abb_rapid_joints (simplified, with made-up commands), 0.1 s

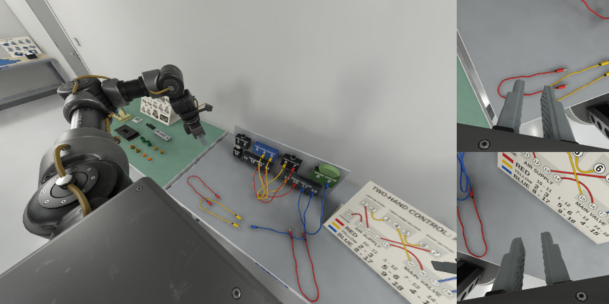R joints 94 58 -95 115 -73 -4 110, 509 -342 327, 23 16 -96, 58 -81 0, 20. L joints 90 77 -85 115 -80 0 99, 448 471 343, 22 -12 -97, -48 -88 0, 20. Torso joints 914. Base. Head 39 46. Camera 113 50 809, 54 44 -72, 63 -78 0
T_ROB_R: MoveAbsJ [94.1,58.3,-95.1,114.6,-72.8,-4.5,110.3], v10, fine, tool0;
T_ROB_R: g_MoveTo 20.3;
T_ROB_L: MoveAbsJ [89.8,77.2,-84.8,114.6,-80.5,0.0,99.3], v10, fine, tool0;
T_ROB_L: g_MoveTo 20.3;
Set_torso [914.1];
Set_base [0.0,0.0,0.0];
Set_head [39.1,45.8];

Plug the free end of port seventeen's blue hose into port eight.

T_ROB_R: MoveAbsJ [91.0,56.1,-96.4,118.3,-67.2,-7.9,106.5], v300, fine, tool0;
T_ROB_L: MoveAbsJ [89.8,77.1,-84.8,114.6,-80.5,0.0,99.3], v10, fine, tool0;
Set_head [38.9,45.8];
